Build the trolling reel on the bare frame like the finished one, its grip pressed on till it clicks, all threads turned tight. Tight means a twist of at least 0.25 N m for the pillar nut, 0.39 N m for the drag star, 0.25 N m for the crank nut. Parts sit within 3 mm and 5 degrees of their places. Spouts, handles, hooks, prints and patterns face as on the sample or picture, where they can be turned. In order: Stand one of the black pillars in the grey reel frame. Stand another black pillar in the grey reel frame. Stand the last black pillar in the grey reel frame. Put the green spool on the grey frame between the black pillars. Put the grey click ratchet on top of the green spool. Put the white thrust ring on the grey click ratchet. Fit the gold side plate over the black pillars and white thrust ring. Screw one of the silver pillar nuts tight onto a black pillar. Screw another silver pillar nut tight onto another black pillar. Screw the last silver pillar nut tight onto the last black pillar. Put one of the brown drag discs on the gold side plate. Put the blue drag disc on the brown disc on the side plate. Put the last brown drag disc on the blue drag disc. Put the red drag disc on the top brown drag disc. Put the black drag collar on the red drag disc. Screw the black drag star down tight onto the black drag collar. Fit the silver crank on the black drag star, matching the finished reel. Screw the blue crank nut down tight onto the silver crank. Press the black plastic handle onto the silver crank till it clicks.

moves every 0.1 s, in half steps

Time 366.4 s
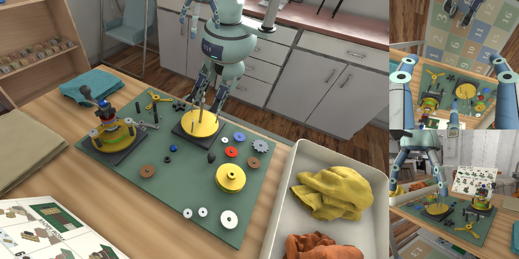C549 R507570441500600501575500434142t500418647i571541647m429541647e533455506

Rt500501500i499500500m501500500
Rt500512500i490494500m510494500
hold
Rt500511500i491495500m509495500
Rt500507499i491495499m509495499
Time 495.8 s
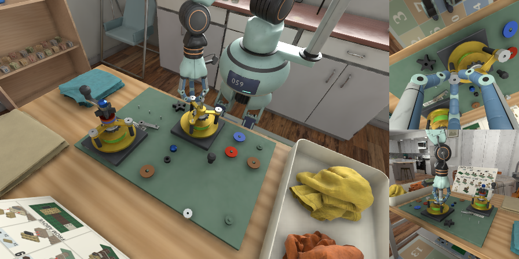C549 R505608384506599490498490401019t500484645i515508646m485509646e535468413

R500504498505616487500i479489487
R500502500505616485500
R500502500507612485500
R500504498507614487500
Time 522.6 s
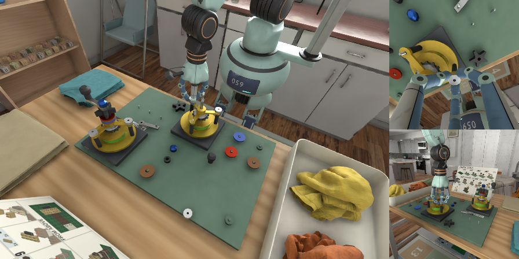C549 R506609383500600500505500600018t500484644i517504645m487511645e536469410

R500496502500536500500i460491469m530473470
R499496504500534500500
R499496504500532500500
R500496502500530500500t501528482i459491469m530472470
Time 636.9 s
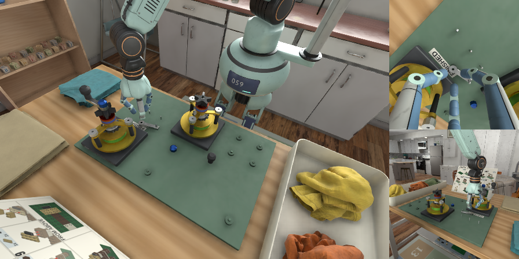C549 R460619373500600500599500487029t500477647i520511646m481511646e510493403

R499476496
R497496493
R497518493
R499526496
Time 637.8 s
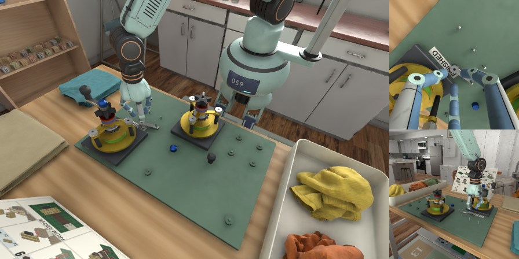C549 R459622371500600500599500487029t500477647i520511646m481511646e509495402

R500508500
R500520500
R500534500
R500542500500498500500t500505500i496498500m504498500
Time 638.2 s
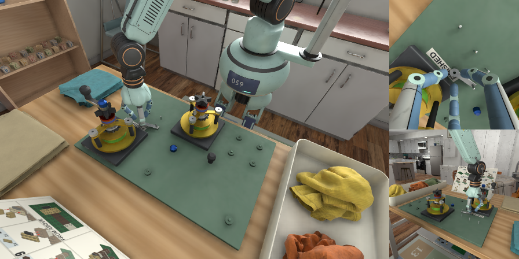C549 R459628372500600500599500487029t500477647i520511646m481511646e508498401

R500536500
R498522500t500505500
R500512500t500505500i496498500m504498500
Rt500505500i496498500m504498500
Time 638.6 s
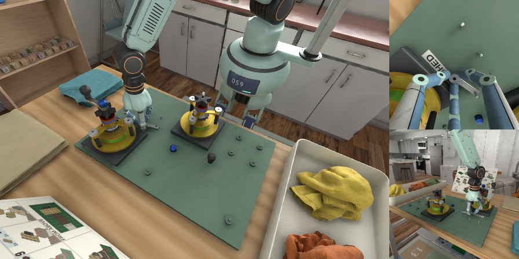C549 R459632371500600500599500488020t500483647i516509647m485509647e506501400

Rt500501500i500499500m500500501
Rt500505497i493496496m507496496
Rt500511494i485491491m515491491
Rt500516491i480489487m520488487
Rt500515492i481489488
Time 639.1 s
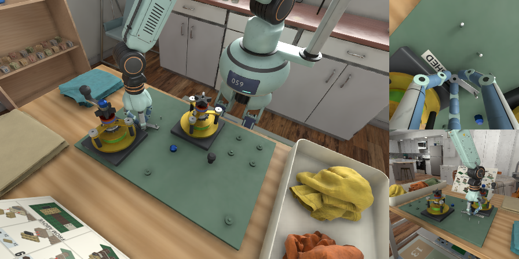C549 R459632372500600500599500488016t500485646i514508646m486508646e506501400

Rm518490489
R500498500
R500488500i482489490
R500472500500502500500
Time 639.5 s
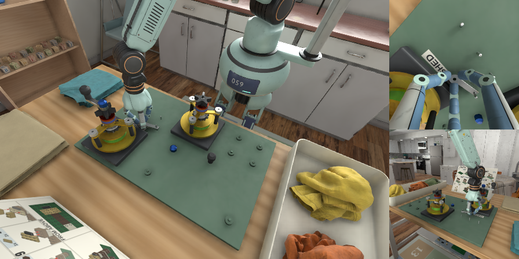C549 R459631371500600500599500488016t500485646i514508645m486508646e507501400

R504448501500508500500
R512428501500518500500
R525420499500542500500
R537426500500566500500
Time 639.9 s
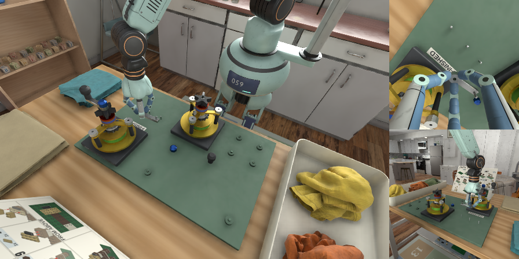C549 R462617372500600500596500471016t500485646i514508646m486508646e513490403

R543436499500578498500
R546446498500582498500
R546456498500584498500
R545462500500582500500
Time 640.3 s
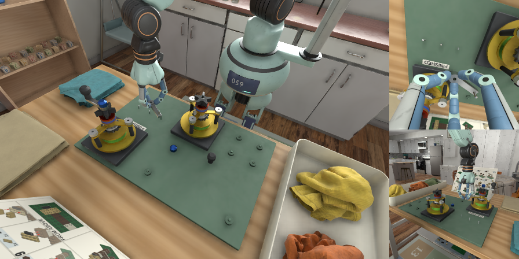C549 R471605371500600500562500422016t500485646i514508646m486508646e522480406

R547464500500584500500
R548466498498584498500
R546466498498582498500
R543466499500584498500
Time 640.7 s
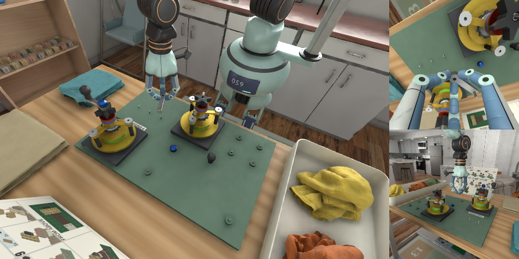C549 R482597371500600500504500400016t500485646i514508646m486508646e531472409

R545466500500582498500
R548464498500584500500
R546464498500584500500
R545466500498584498500
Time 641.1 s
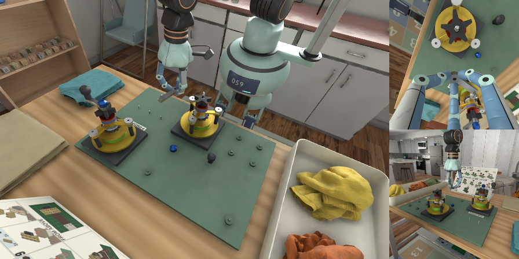C549 R492589371499600500444500417016t500485646i514508646m486508646e539466413

R545466500498584498500
R545466500500582498500
R548466498500584500500
R546470498500582500500t500513493i482489488m519490488
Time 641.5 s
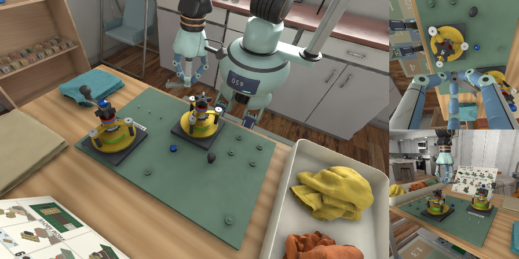C549 R502582371500600500406500466016t500485646i514508646m486508646e547461418

R545474500498582498500
R543480499498580498500
R535496500500564500500
R525508499500548500500
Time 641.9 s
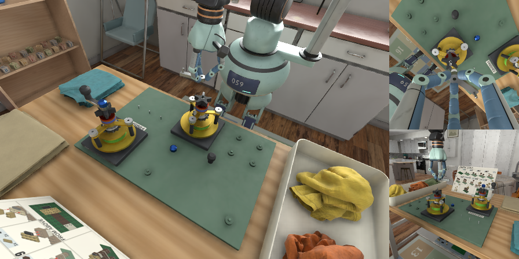C549 R511578371500600500402500522016t500485646i514508646m486508646e553458422

R513518499500526498500
R504522499
R500516500
R500506500
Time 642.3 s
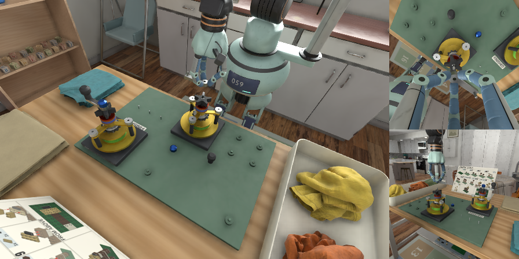C549 R513582371500600500406500533016t500485646i514508646m486508646e552459420

hold
hold
hold
R500508500497500503500
R502518500497498505500
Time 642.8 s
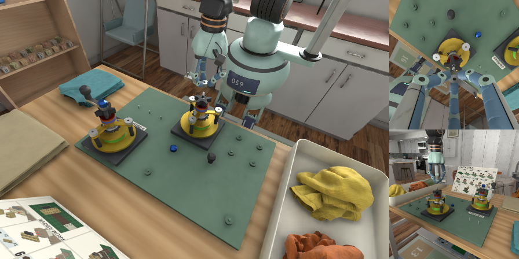C549 R513582371499600499406500533016t500485646i514508646m486508646e552459420

R504526499497498505500
R502528498497498505500
R502522500497498503500
R500518500
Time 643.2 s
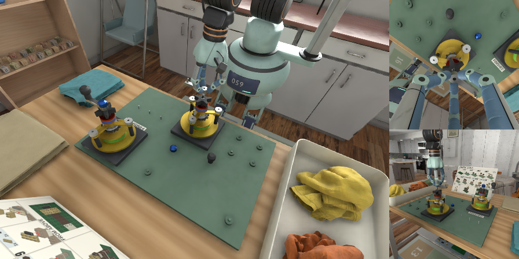C549 R513588370496600497405497531016t500485646i514508646m486508646e551460418

R500522500
R500526500
R500524500
R500516500
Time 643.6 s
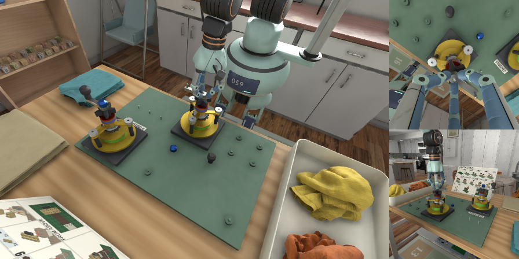C549 R513593371496600497405497531016t500485646i514508646m486508646e549462415

R500508500
hold
hold
Rt500512494i483491490m517492490
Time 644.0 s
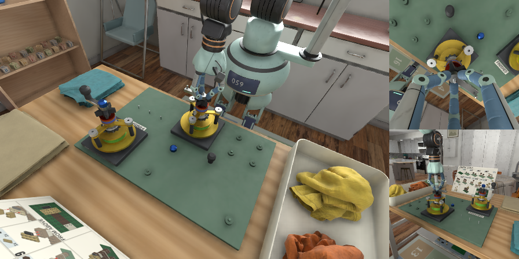C549 R513594371496600497405497531016t500485646i514508646m486508645e548462415

R500498500t500509496i487493493m513493493
Rt500507497i489495494m511495494
Rt500505498i491496496m509496496
Rt500505498i492496496m508496496
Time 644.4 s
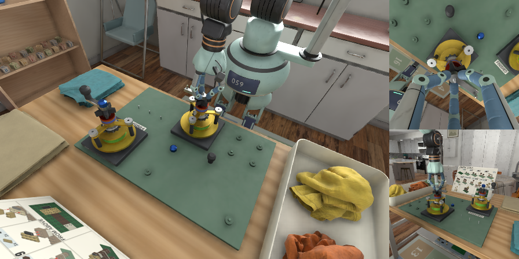C549 R513594371496600497405497531017t500484646i515509646m486508646e548462415

Rt500504499i493496497m507497497
Ri494497497
Rt500503498m506498497
hold
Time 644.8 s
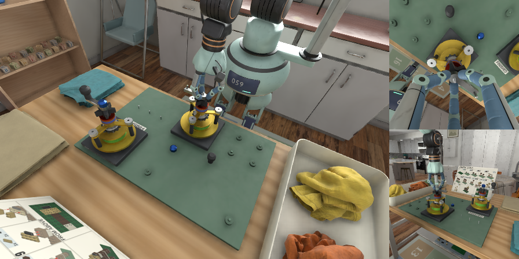C549 R513594371496600497405497531018t500484646i515509646m486508646e548462415

Rt500503498i494497497
Rt500502499i496498498m504498498
Rt500501500i499499499m501499499
Rt500499500i501501500m499501500
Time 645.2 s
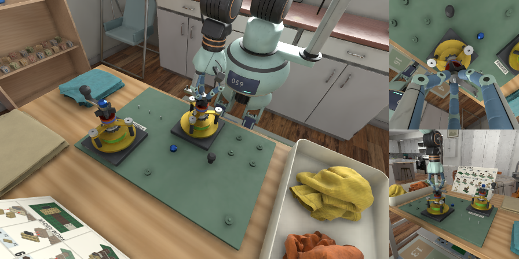C549 R513594371496600497405497531018t500484646i515509646m485509646e548462415

Rt500497500i503502500m497502500
Rt500495500i504502500m496503500
Rt500493500i505503500m494503500
Ri503502501m496502501
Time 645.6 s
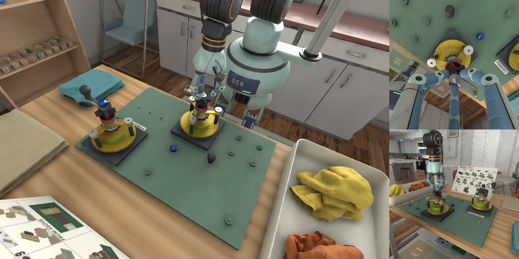C549 R513594371496600497405497531027t500479646i519511646m482511646e548462415

hold
hold
Rt500500501
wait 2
R500498500
R500488500
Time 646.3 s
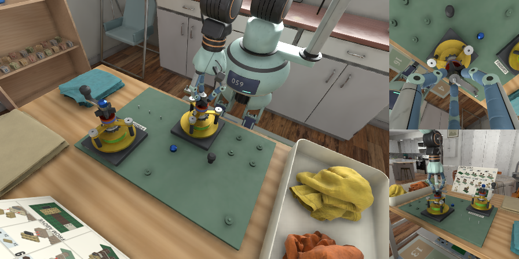C549 R513594371496600497405497531033t500476647i521512647m479512647e549462415

R500476500500498500500
R495466495500496500500
R487466485502494500500t500497500i502501500m498501500
R473486467502486498500
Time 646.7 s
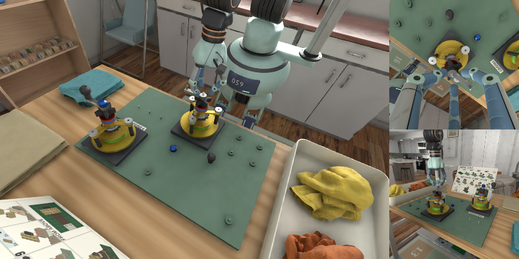C549 R512587369496600497404497529033t500476647i521512647m479512647e551460418

R458512451502478498500
R448534441502472498500
R443548436502470498500
R446560439502472498500
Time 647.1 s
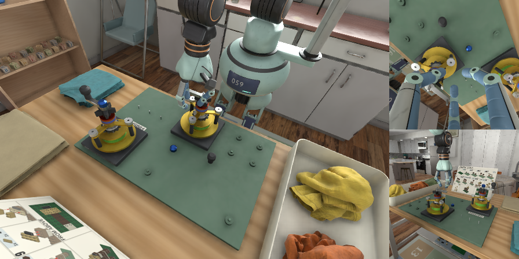C549 R501593357498600499400498510037t500473647i523513647m477513647e541469406

R449568443502472498500
R458578451500476498500
R468586462500482498500
R479586477500490500500
